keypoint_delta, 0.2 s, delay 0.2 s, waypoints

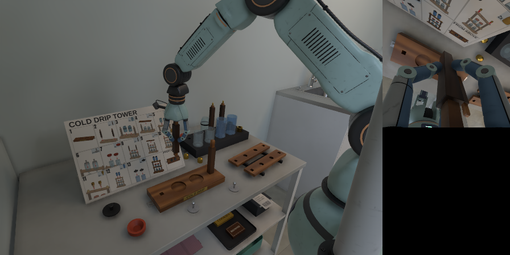R -51 382 723, -3 100 5, 82 -1 58, 18, tips 0 -16 145, 17 8 146, -15 7 146. Base. Camera 568, 1 42 91, 100 -3 0

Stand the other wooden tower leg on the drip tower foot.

R476525408508499511485500493t500511495i482492491m519493490 B500500500
